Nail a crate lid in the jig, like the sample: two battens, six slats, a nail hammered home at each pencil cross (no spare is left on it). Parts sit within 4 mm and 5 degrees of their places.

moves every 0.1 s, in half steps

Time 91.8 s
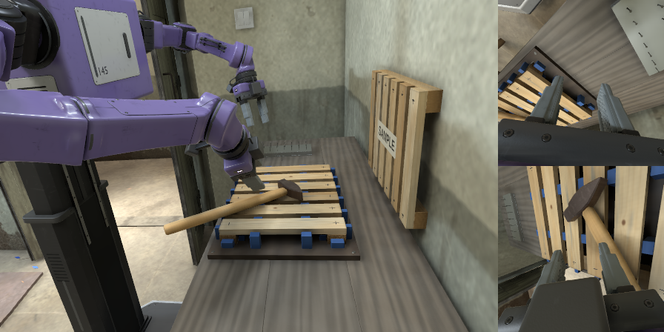C521 R502571414529574560499563423048e431510321 L506563500517595474585500553047e443490576

R470486491541528518500
R471486490541528518500
R469486489541528518500
R469486489541528518500
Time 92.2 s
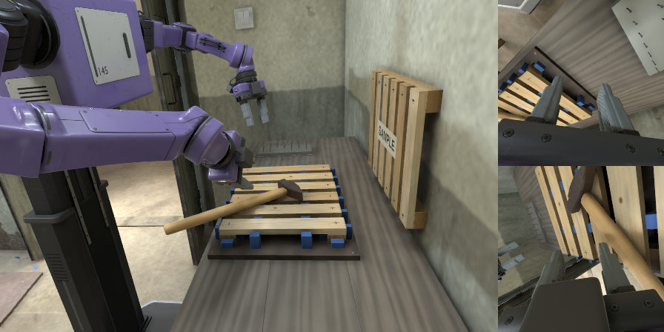C521 R497569412533563571482578440048e423508318 L506563501517595474585500553047e443490576

R471486490541530518500
R472486488539530517500
R472488488539530517500
R473488486539528517500
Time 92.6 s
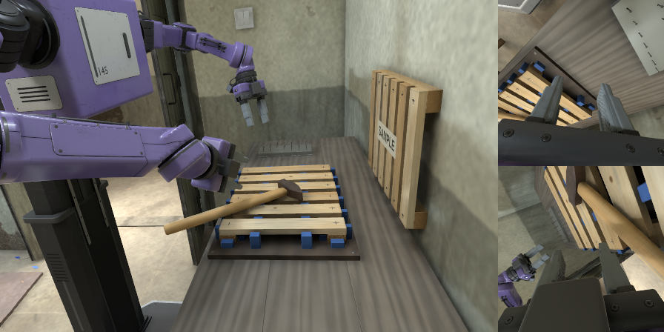C521 R492567411539550577466586462048e415507315 L506563501517595474585500553047e443490576

R473490486540528520500
R475490488541528518500
R475490488541528518500
R475490488541528518500
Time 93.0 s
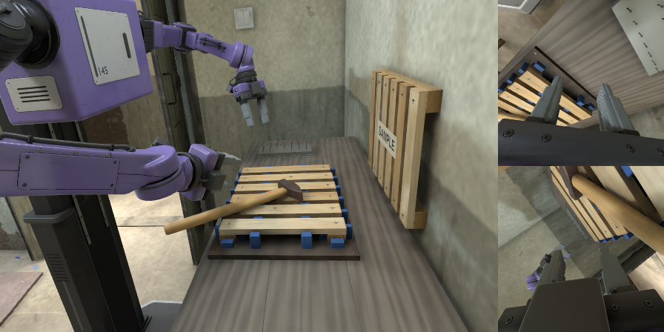C521 R488565409547537580453587487048e406508315 L506563501517595474585500553047e443490576

R475492488539528517500
R473492486539528517500
R470494484541530518500e441512508
R469496481541530518500e444506508
